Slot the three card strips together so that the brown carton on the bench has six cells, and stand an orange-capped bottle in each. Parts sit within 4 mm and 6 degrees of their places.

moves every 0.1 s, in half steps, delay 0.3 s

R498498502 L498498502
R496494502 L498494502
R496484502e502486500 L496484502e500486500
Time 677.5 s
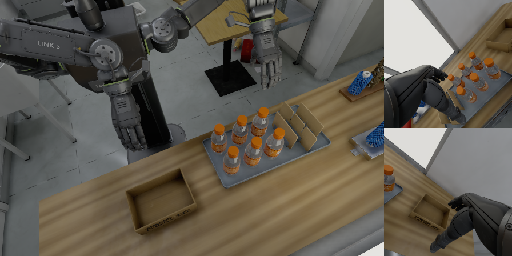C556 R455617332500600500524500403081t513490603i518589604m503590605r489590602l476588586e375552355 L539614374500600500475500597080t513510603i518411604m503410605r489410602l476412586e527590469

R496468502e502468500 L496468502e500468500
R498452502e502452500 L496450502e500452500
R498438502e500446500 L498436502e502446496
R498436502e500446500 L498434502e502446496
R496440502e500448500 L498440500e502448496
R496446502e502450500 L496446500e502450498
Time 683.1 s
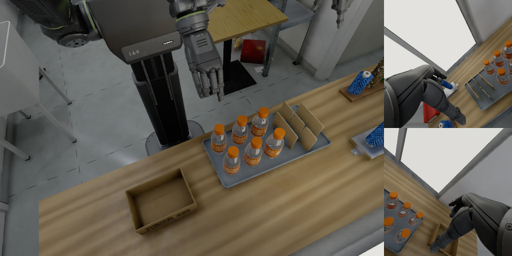C556 R503588341500600500535500406066t513490603i514589604m504548589r488551594l478561591e421522356 L582584393500600500465500594060t513511603i513412604m505463563r492466556l482467551e560560485

Rr500501497l500501494
Rr500500499 L498500502
Rr500500499 L500506500500504502500
Rl500500499 L504518496500510508500e512518494
L506536490500518514500e524534483
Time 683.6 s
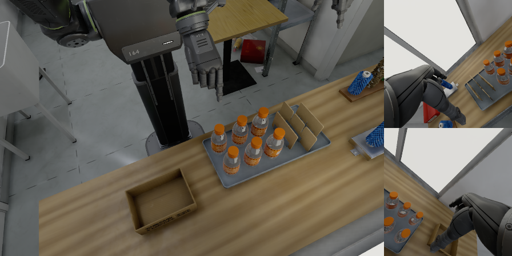C556 R503588341500600500535500406060t513489603i513588604m505537563r491534556l482533552e421522356 L582584393500600500465500594060t513511603i513412604m505463563r492466556l482467551e560560485

L510556484502530520500e535550471
L507574472503542524500e543560459
L503590458501554526500e549568445
L493600444497564526500e554572425
L482606430495574524500e554564409
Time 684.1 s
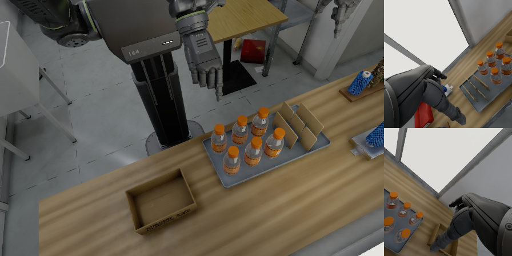C556 R503588342500600500535500406060t513489603i513588604m505537563r492533556l482533550e421522356 L584591391491600501477496597060t513511603i513412604m505463563r492466556l482467551e563565483

L472606419490582520500e550550391
L466600413488586514500e543540377
Re504500502 L462590411486586508500e535522369
Re504500502 L466574415482582500500e525502367
Re502500502 L478554420480578492500e515478370
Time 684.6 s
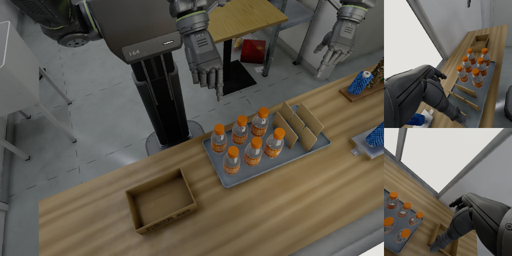C556 R503588342500600500535500406060t513489603i513588604m505537563r492533556l482533550e421522356 L582611379476597507523499597060t513511603i513412604m505463563r492466556l482467551e574578467

L492538430480572484500e503464378
L505520442480562480500e496452392
L517504452481552476500e490448406
L525492463483544476500e486450422
L527484471486534478500e485454438
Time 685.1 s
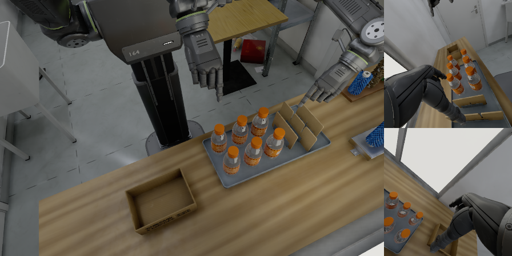C556 R503588341500600500535500406060t513489603i513588604m505537563r492533556l482533550e421522356 L577627360481598509577509563060t513511603i513412604m505463563r492466556l482467551e579579439

L522482482488526482500e487464456
L514484488492516486500e489472472
L506490496e496488482
hold
L498498502
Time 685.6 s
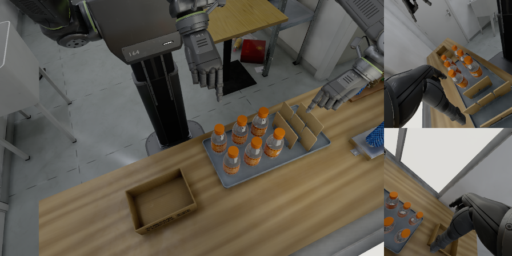C556 R503588341500600500535500406060t513489603i513588604m505537563r492533556l482533550e421522356 L582626352497600502592503539060t513511603i513412604m505463563r492466556l482467551e577568424

hold
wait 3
L494496504
hold
L494496504
hold
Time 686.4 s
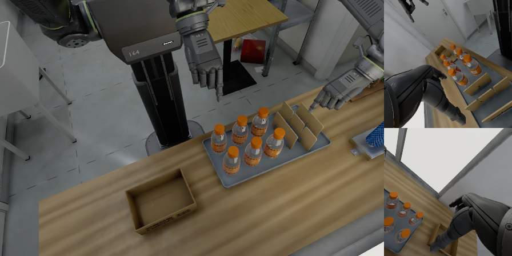C556 R503588341500600500535500406060t513489603i513588604m505537563r492533556l482533550e421522356 L584625351500600500593500536060t513511603i513412604m505463563r492466556l482467551e576567423

hold
R486502494500500498500t500501500i500499500 L496510502t500499500i500501500
R472508485502500494500t500506501i500493501 L496524502t500494501i500507501
R443518465504500488500t500512501i500488501 L496552502t500488501i500512501e506538492
R419528448508498482500t500515501i500490500 L496576500t500485501i500510500e506552490
R399536434510498478500t500513500 L496594500t500487500e506564486
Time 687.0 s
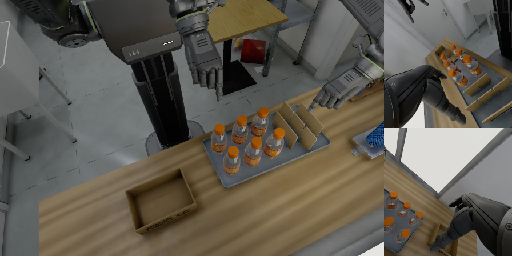C556 R503588341500600500535500406060t513489603i513587604m505537563r492533556l482533550e421522356 L583625352500600500593500536060t513511603i513412604m505463563r492466556l482467551e576567423

R390540426509498476500t500512500i500494499 L496594500t500488500i500506499e502556484
R386542425509500476500t500513500i500491500 L496576502t500487500i500509500
R384542427509500476500t500512500i500489500 L496552504t500488500i500511500
R384544429509498476500t500510500i500489500 L498528504t500490500i500511500
R384544429509498476500t500509500i500487500e352614485 Lt500491500i500513500
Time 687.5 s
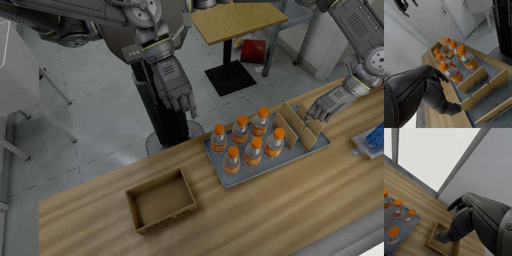C556 R487594330513599505536500407035t513508604i513572606m505537563r492533556l482533550e400527348 L583641351500600500593500536034t513492604i513428606m505463563r492466556l482467551e577576422

R384544425509498476500t500508500i500494500e356630497 Lt500492500i500506500
R382544423509500476500t500503500i500494500e368628515 Lt500497500i500506500
R382544423509500476500t500499499i500497499e387620531 Lt500501499i500503499
R384546425509500476500t500504499i501492498m500500498r500501499l501500499e403606542 Lt500496499i501508498m500500498r500500499l501500499
R386544425509500476500t500502500i500499500m500500499r500501500l501500500 Lt500498500i500501500m500500499r500499500
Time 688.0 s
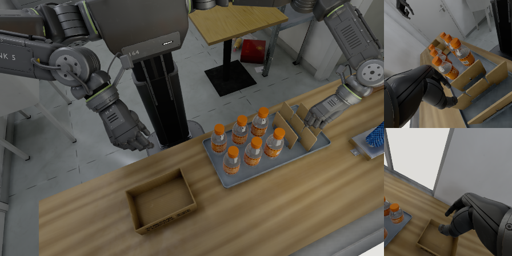C556 R464603314531594513537501407011t513523605i513556606m506537563r492533556l482533550e367547343 L583648352500600500593500536010t513477605i513444606m506463563r492466556l482467551e577580421

R386546425509500476500t500502500i500497500 L498498502t500498500i500503500r500500499
R386546425507498476500t500504499i500496499m500500498r500500498l500500498 Lt500496499i500504499m500500498r500500498l500500498
R390552428507498476500t499500500i500501500m500500501r500499500l499500500 Lt499500500i500499500m500500501r500500501l500501500
R409568440506498480500r500500501l500500501 Lt500501501r500500501l500500501
R431580456504500484500t500498501l500500501 Lt500502501
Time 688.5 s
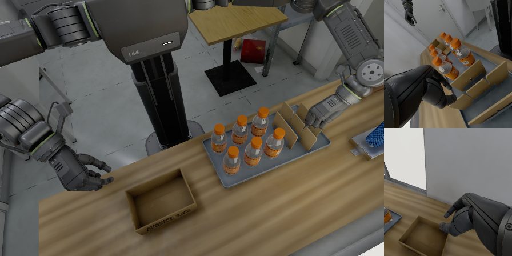C556 R440612298548585521538501407005t513526604i513551605m506537562r492534555l482533550e347569351 L583648352500600500593500536005t513474604i513449605m506463562r492466555l482467550e577580421

R459576475502500492500
R482558488
R496532498500500500500
hold
hold
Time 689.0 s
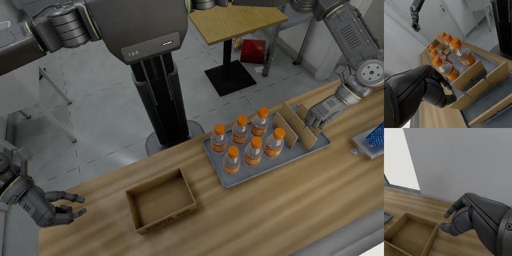C556 R422627285559576525538500408006t513526604i513552605m506537563r492534556l482533550e343579354 L583648351500600500593500536006t513474605i513448605m506463563r492466555l482467550e577580421

hold
R498498504
hold
L500498502
L502498502
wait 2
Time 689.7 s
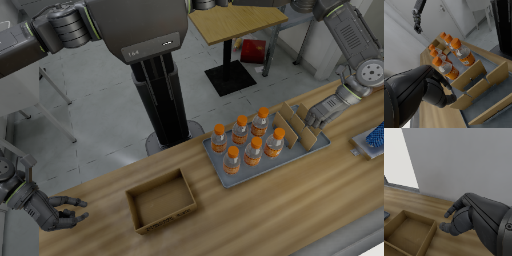C556 R421631285559576525538500408006t513526605i513552605m506537563r492534556l482533550e343580354 L583648352500600500593500536006t513474605i513448605m506463563r492466555l482467550e577580421

hold
L498512504
L500526504
L500548504
L500562504t500497500i500502500
L500560504t500494500i500504500
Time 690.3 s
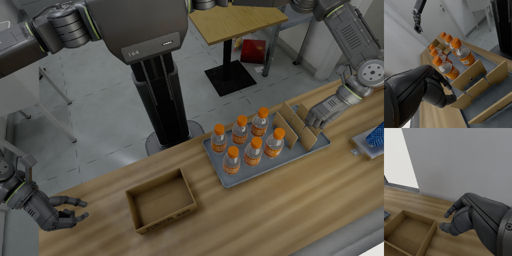C556 R421631285559576525538500408006t513526605i513552605m506537563r492534556l482533550e343580354 L583649352500600500593500536006t513474605i513448605m506463563r492466555l482467550e577580420

L500548504i500504500
L498526504t500495500i501504500
L498512502t500495500i501505500
L498502502500500500500t500495500
Lt500500499i500505500
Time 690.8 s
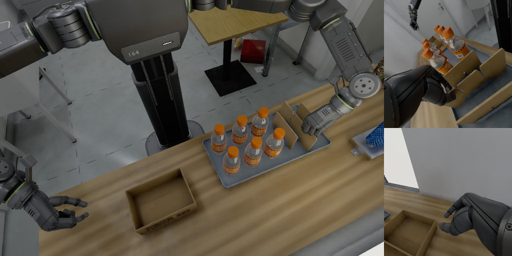C556 R422631285559576525538500408006t513526605i513552605m506537563r492534556l482533550e343580354 L583659352500600500593500536001t513471605i513451605m506463563r492466555l482467550e576586418

Lt500495498i500504498m500500499l500500499
Lt501492497i501507497m500500497r500500498l500500498
Li501505497
L498496502i501506498m500500497r500500497l501500498
L498484502m500500497l501500498
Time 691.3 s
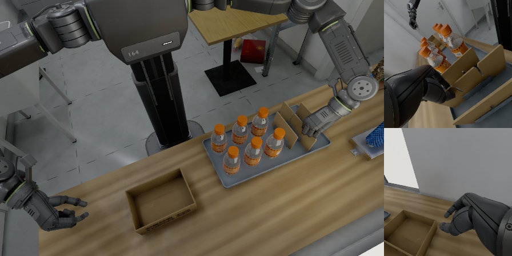C556 R421631285559576525538500408006t513526605i513552605m506537563r492534556l482533550e343580354 L583661352500600500593500536000t513468605i514455606m506463563r492466555l482467550e576587417

L498468502r500500498
L498436502
L498408502500498500500t500493498m500500497r500500498l500500498
L490384498500496500500
L480372494500492500500
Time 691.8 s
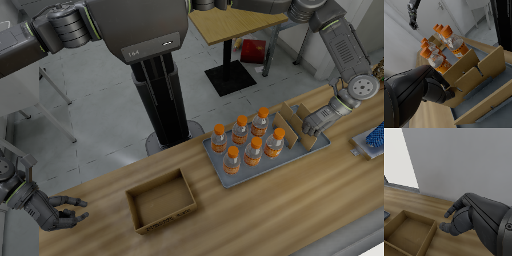C556 R422631285559576525538500408006t513526605i513552605m506537563r492534556l482533550e343580354 L583660352500600500593500536000t513466604i514455605m506463558r492466552l483467547e576586418

L462372487500486500500e505454528
L446380481500476502500t501493498r500499499l500499499e503454528
L423402472500468502500e501460526
L405424464498460502500e500470520
L395450460498456502500e498474512
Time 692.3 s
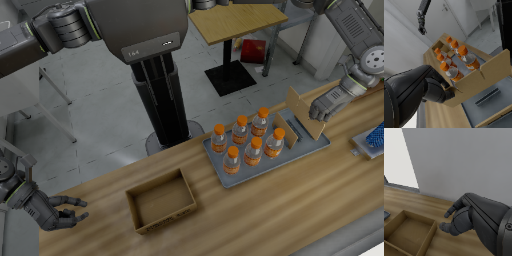C556 R422631285559576525538500408006t513526605i513552605m506537563r492534556l482533550e343580354 L581637351500600500592500540000t512466604i514455605m506463555r492467550l482467545e578577425

L391470458498454502500
L389486458498452502500
L389494456498452502500
L389498456496452502500
L389500456496454502500
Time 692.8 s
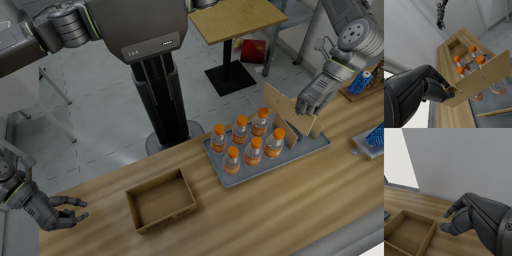C556 R421631285559576525538500408006t513526605i513552605m506537563r492534556l482533550e343580354 L562621343500600500577500564000t512466605i514454606m506463555r492466549l482466544e578570429

L387500459496454502500
L387502459496454502500e472466429
L387500459496452502500e466468419
L389500456496452502500e456470409
L389498456498452502500e444466399
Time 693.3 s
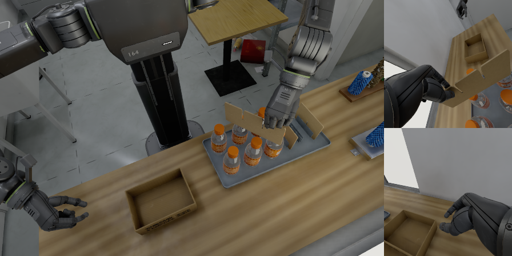C556 R421631285559576525538500408006t513526605i513552605m506537563r492534556l482533550e343580354 L538620333500600499550501587000t512466605i514454606m506463555r492466549l482466544e575563422

L389500456498452502500e434470395
L389498458496452502500e424476394
L389498458496452502500e414482396
L391498458496452502500e404488398
L391500458498452502500e392492400
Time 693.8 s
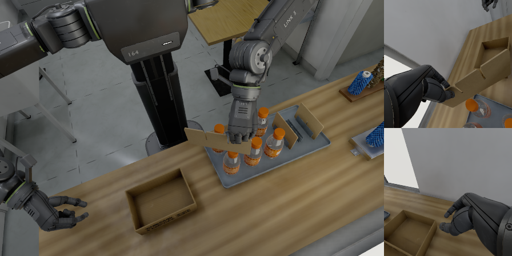C556 R421631285559576525538500408006t513526605i513552605m506537563r492534556l482533550e343580354 L514621323501600498518502598000t512466605i514454606m506463555r492466549l482466544e565555403

L391502458496452502500e384498407
L391510458496452502500e376508413
L397534460496456502500e374526421
L405558464498460502500
L429584476498470500500
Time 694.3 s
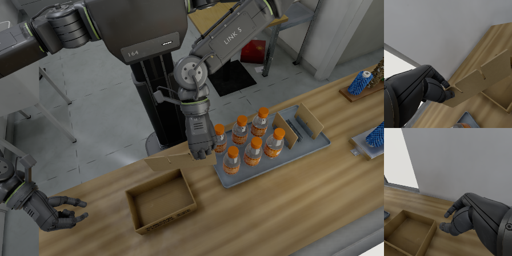C556 R421631285559576525538500408006t513526605i513552605m506537563r492534556l482533550e343580354 L491621313501600497482504598000t512466605i514454606m506463555r492466549l482466544e544552381

L454594485498478500500
L478584494e471578473
L494562500e494574482
L500532502
hold
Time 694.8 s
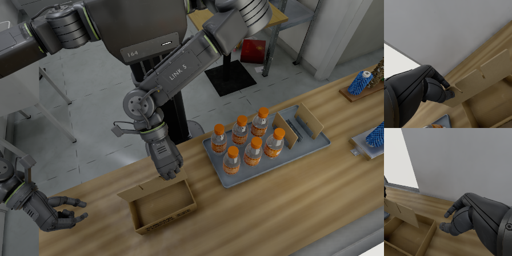C556 R421631284560576525538500408006t513526605i513552605m506537563r492534556l482533550e343580354 L472633306502600496456505590000t512466605i514454606m506463555r492466549l482466544e521561367

hold
L500500504
hold
hold
L504502504498498502500
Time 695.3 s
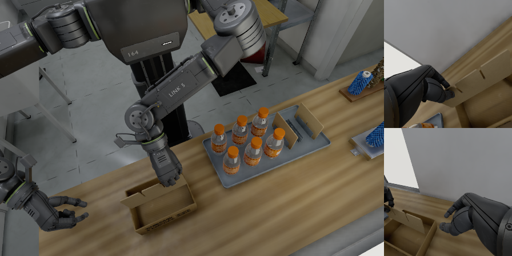C556 R421631285559576525538500408006t513526605i513552605m506537563r492534556l482533550e343580354 L471641305502600495454505589000t512466605i514454606m506463555r492466549l482466544e521570365

L502504504498498504500
L502508506496498506500
L502510506496498506500
L502512506496498506500
L502512506496498506500
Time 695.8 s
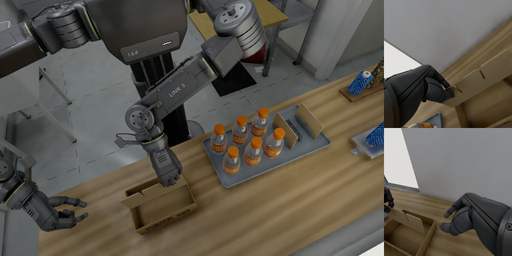C556 R421631285560576525538500408006t513526605i513552605m506537563r492534556l482533550e343580354 L471642305501600495454505589000t512466605i514454606m506463555r492466549l482466544e521571365

L502510504
L502510504
L500510504
L500510504
L500510504
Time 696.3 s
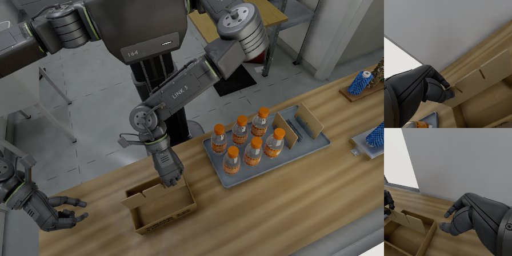C556 R421631285560576525538500408006t513526605i513552605m506537563r492534556l482533550e343580354 L471645306497600492453505588000t512466605i514454606m506463555r492466549l482466544e523573365

L502510502
hold
hold
Lt502494498i501508497r499499499
hold
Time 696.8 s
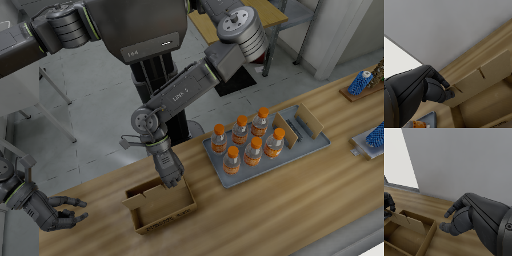C556 R421631285560576525538500408006t513526605i513552605m506537563r492534556l482533550e343580354 L471647306497600492453506588000t512466605i514454606m506463555r492466549l482466544e522575365

hold
hold
hold
L504498504
hold
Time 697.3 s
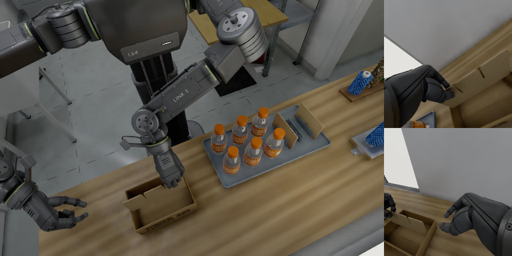C556 R421631285560576525538500408006t513526605i513552605m506537563r492534556l482533550e343580354 L471648306497600492453506588000t513466605i514455605m506463555r491465549l482466544e522575365

hold
hold
hold
R508506506498502502500 L502504504502502500500
R516514510496502506500 L502512504502504500500
R532532517492506514500 L502530504
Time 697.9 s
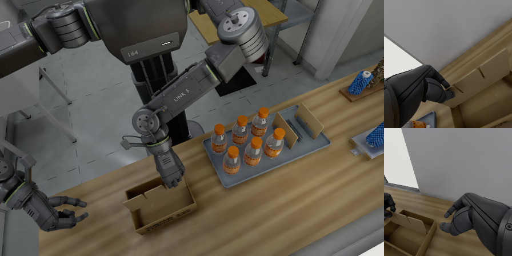C556 R421631285560576525538500408006t513526605i513552605m506537563r492534556l482533550e343580354 L471648306497600492453506588000t513466605i514455605m506463555r491465549l482466544e523575365

R547546523490508522500 L502544502
R561560529487510528500e533480463 L502554502
R567566533487510530500e539498457 L502554502
R573570534485510530500e541526455 L502544504
R573574534483512528500 L500530504
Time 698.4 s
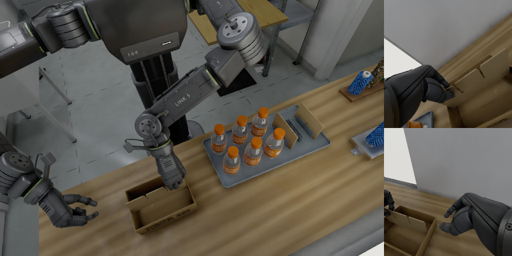C556 R425636286555581521536500407006t513526605i513552605m506537563r492534556l482533550e345579352 L471652306497600493454505589000t513466605i514455605m506463555r491465549l482466544e523578365

R565570527484510522500 L500518504
R550566519t500502500 L500510502
R532554511494504506500t500506500i500496500
R520542508
R510524504t500505500i500495500 L500500504
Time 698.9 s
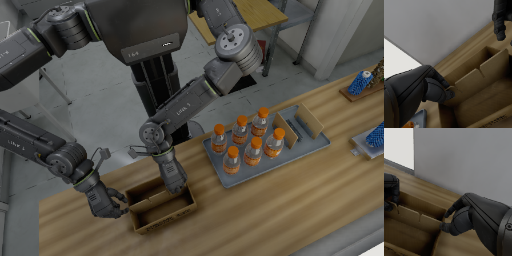C556 R439652293537593509529497404006t513526605i513552605m506537563r492534556l482533550e354583343 L471661306497600493454505589000t513466605i514455605m506463555r491465549l482466544e521584364

Rt500505500i501495500
R502502502t500505500i501495500
Rt500500499i501495500
Rt500504498i500496498m500500499r500500499
Rt501508497i501494497m500500497r500500497l501500498
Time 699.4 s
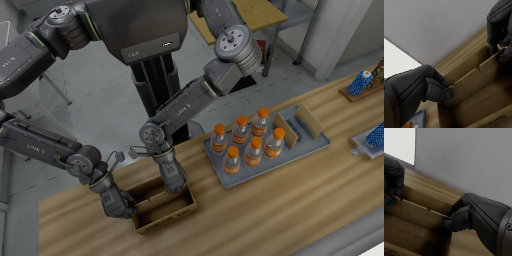C556 R444661294534594506528496404000t513532605i514546606m506537563r492534556l482533550e359588340 L471662306497600493454505589000t513466605i514455605m506463555r491465549l482466544e521584364

hold
Rm500500497
Ri501494498m500500497r500500498l500500498
Ri501493498r500500498
R502496504m500500497r500500498l500500498
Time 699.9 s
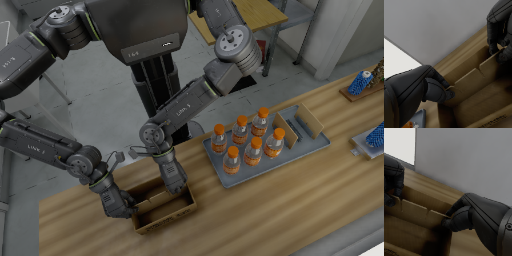C556 R444661294534594506528496404000t513534604i514545605m506537560r492534553l482533548e359589339 L471662306497600493454505589000t513466605i514455605m506463555r491465549l482466544e521584364

hold
Rm500500498r500501498l500501498
hold
R500498504
hold
Lt500495499i501504499
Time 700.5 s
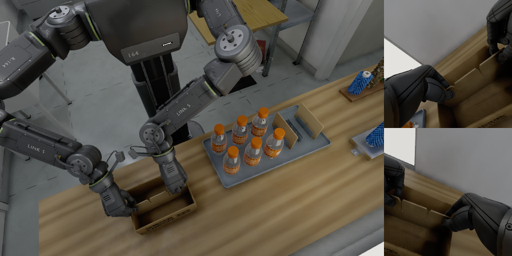C556 R444661294534594506528496404000t513534604i514545606m506537556r492534550l482533545e359589339 L471662306497600493454505589000t513466605i514455605m506463555r491465549l482466544e521584364

L502498502t500499500i500501500
L502496502t500501500i500499500
Lt501502500i500499500
Lt501502500i500498500
Lt500503500i499497500
L500494504t500506500i499494500m500500502r500500502l500500501
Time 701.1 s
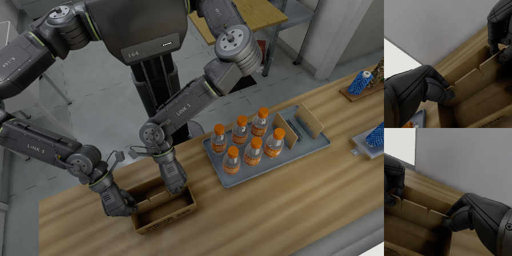C556 R444661294534594506528496404000t513534604i514545606m506537555r492535550l482534545e359589340 L471661306497600493454505589000t513467605i514454606m506463555r491465549l482466544e521584364

L500484504i499495500m500501503r500502503l500502502
L502464504m500502504l501502503
L504434504500502500500m500501503r500502503
L512408508500506498500m500501503r500500502
L528392517500514496500m500500502l500500502e546428519
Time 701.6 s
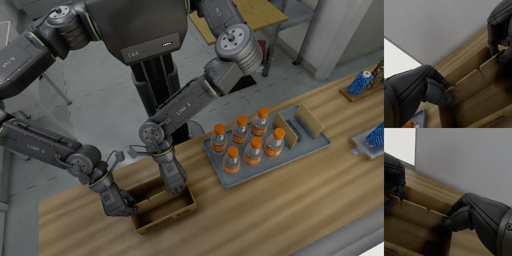C556 R444661294534594506528496404000t513534604i514545605m506537555r492535550l482534545e359589340 L471660306497600493454505589004t513473605i513448606m506464557r491466551l482467546e521584364

L547396531500524496500r500500502e569422532
L567420545500534494500m500499501
L581450552500540494500l500500501
L589476556500544492500r500499501
L591492558498546492500m499499501l500499501e602478574
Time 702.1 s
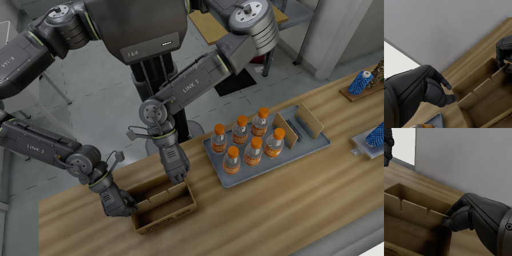C556 R443661294534594506528496404000t513534604i514545605m506537555r492535550l482534545e359588340 L476641309498600493463506593005t513474605i513447606m506465561r491467554l482468549e529572367

L591498558498546492500
L589500560500546492500
L589500560500544492500
L589500560500544492500e576490598
L589500558500544492500e570494604
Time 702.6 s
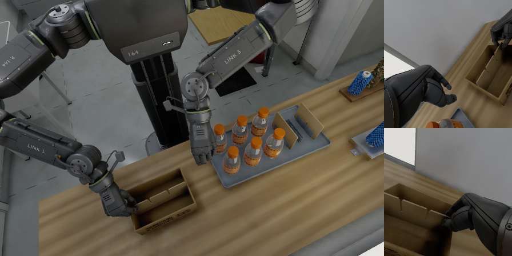C556 R444661294534594506528496404000t513534604i514545605m506537555r492535550l482534545e359588340 L495636320501600491495509599006t513474605i513447606m505463562r491466555l482467550e551564382

L589500558500546492500e566506611
L589500558500546492500e561520615
L589500558500546490500e553524615
L589498558498544490500e540524611
R500498502 L589498558498544490500e532526609
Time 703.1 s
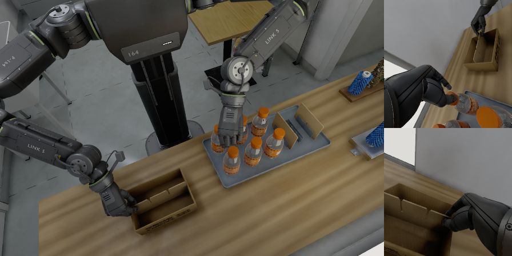C556 R444661294534594506528496404000t513534604i514545606m506537555r492535550l482534545e359588340 L514637333504599490529508595006t513474605i513447606m505463562r491466555l482467550e568563404

L589498556498546492500e524540601
L587500556500546492500e518550596
L587500556500546492500e512552590
L587500558498548490500e504540574
L587500558498548490500
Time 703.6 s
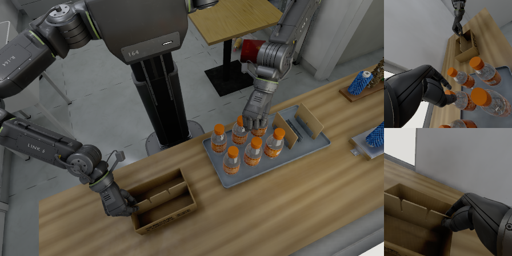C556 R444661294534594506528496404000t513534604i514545606m506537555r492535550l482534545e359588340 L534636345507599487558507581006t513474605i513447606m505463562r491466555l482467550e578569429

L587500558498548490500
L587502558500548492500
L583514554500546492500
L571540546500538492500
L553562535500528494500
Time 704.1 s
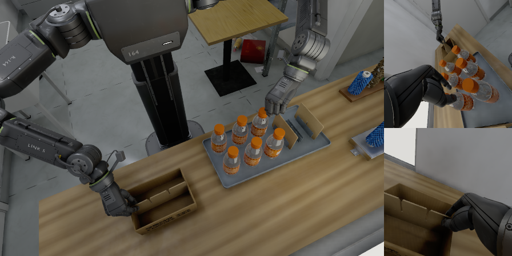C556 R444661294534594506528496404000t513534604i514545606m506537555r492535550l482534545e359588339 L553637357508598482582504557006t513474605i513447606m505463562r491466555l482467550e579578446

L530564521502516494500
L512548510502508496500
L502526504
hold
hold
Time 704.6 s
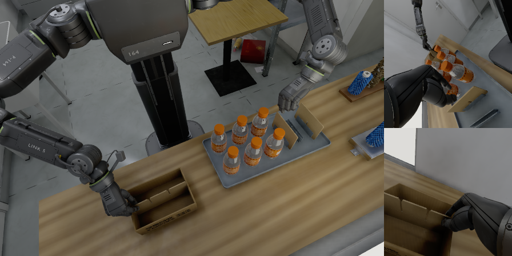C556 R444661294534594506528496404000t513534604i514545606m506537555r492535550l482534545e359588339 L566646364507598480593501537006t513474605i513447606m505463562r491466555l482467550e578581450

Rt502506498r500501499
hold
hold
hold
L496498500
